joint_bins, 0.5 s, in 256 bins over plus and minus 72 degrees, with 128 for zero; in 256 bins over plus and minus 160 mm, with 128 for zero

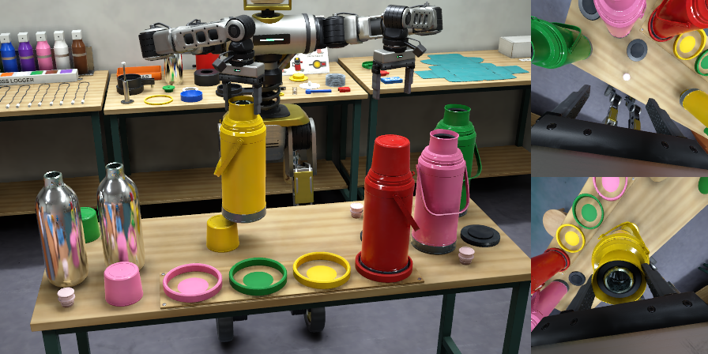R joints 100 30 -82 83 -83 103 89, 494 -140 412, 0 0 -100, -57 -82 0, 75. L joints 110 59 -94 101 -77 101 -119, 431 291 411, 0 0 -100, 32 -95 0, 97. Torso joints 468. Base. Camera 2176 -327 973, -90 13 -41, 15 99 -1

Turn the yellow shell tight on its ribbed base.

121 99 126 112 121 120 66 150 128 128 128 128 128 128 128 226 128 128 128 128
